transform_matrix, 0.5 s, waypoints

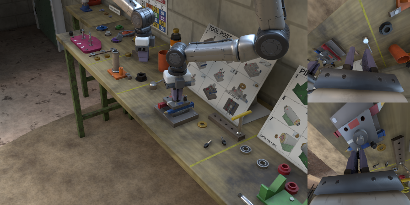R -14 -29 117, 0 0 -100, 92 -38 0, 9. L 0 220 179, 0 -1 -100, 68 73 -1, 24. Base. Camera -717 -904 818, 47 69 -55, 82 -57 -1
right matrix: 0.382 0.924 -0.001 -0.014 0.924 -0.382 0.003 -0.029 0.003 -0.003 -1.000 0.117; gripper: 0.009
left matrix: -0.733 0.680 -0.004 0.000 0.680 0.733 -0.005 0.220 -0.001 -0.006 -1.000 0.179; gripper: 0.024
base: 0.000 0.000 0.000

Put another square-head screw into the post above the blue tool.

right matrix: 0.408 0.913 -0.005 -0.013 0.913 -0.408 -0.002 -0.030 -0.004 -0.003 -1.000 0.105; gripper: 0.000
left matrix: -0.733 0.680 -0.004 0.000 0.680 0.733 -0.006 0.219 -0.001 -0.007 -1.000 0.179
